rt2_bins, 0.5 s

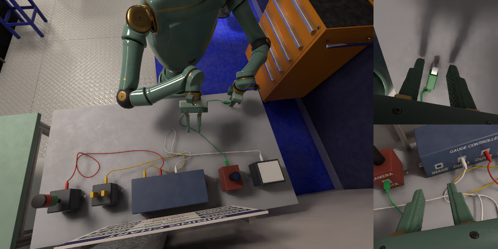R 555 -264 173, 71 -41 -57, -49 -87 0, 33. L 488 47 27, -1 -1 -100, 73 -68 -1, 33. Base. Camera 744 -452 840, -31 24 -92, 54 84 4

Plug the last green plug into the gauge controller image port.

0 128 128 128 128 128 128 179 129 128 116 127 127 128 179 128 128 128
